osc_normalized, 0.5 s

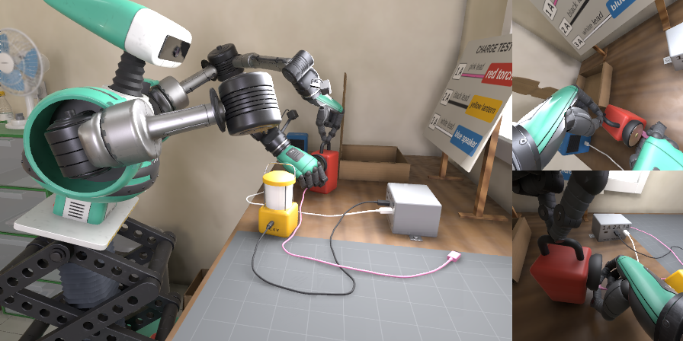R 576 73 29, 37 28 -89, 61 -80 1, 1, tips 17 35 107, 18 57 109, 6 45 62, -10 44 56, -22 42 50. L 613 116 156, -4 20 -98, -94 -33 -4, 0, tips 13 -42 123, 16 -54 125, 7 -44 64, -10 -42 57, -22 -41 52. Base. Camera 363 -823 351, 5 95 -29, 100 -6 -1

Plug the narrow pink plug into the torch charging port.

[-0.012, -0.020, -0.001, 0.002, -0.003, 0.056, 1.00, -0.008, -0.071, 0.060, -0.020, 0.067, 0.064, 0.000, 0.007, -0.006, 0.000, 0.000, -0.013, -0.002, 0.006, -0.006, 0.000, 0.000, 0.000, 0.000, 0.000, 0.000, 1.00, -0.003, 0.007, 0.006, -0.001, -0.007, 0.006, 0.000, 0.000, 0.018, 0.001, 0.007, 0.016, 0.003, 0.011, 0.023, 0.000, 0.000, 0.000]
